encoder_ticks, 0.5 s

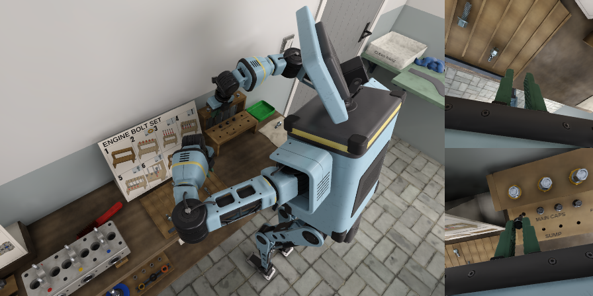R joints 119 -8 -97 71 88 -83 86, 511 114 212, 28 0 -96, -11 -99 -3, 13. L joints 87 74 -79 122 98 -81 62, 349 301 101, -15 -26 -95, 28 -94 21, 19. Torso joints 473. Base. Camera -86 753 1002, 42 -50 -76, -71 -70 7
3407,1962,943,2859,3048,1109,3021,13,3039,2886,1152,3437,3157,1128,2750,19,473,0,0,2048

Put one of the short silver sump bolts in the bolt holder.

3407,1956,928,2843,3060,1110,3006,0,2980,2943,1094,3581,2884,1142,2637,19,473,0,0,2048
